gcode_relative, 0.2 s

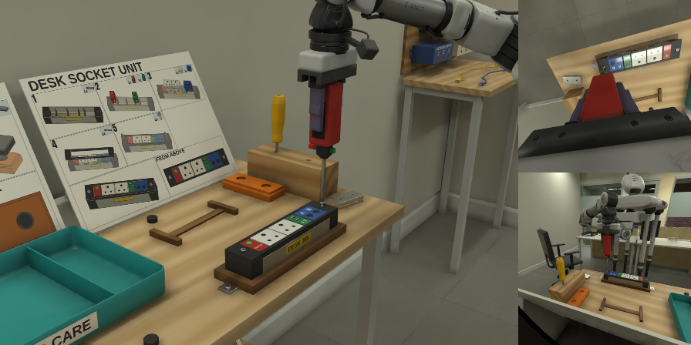R 666 146 1009, 1 0 -100, -34 94 0, 42. Base. Camera -115 748 1281, 80 -48 -35, -51 -86 1

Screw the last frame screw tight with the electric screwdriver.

G91 G1 X0.3 Y0.1 Z-5.8 A0.0 B0.0 C0.0 S33.0
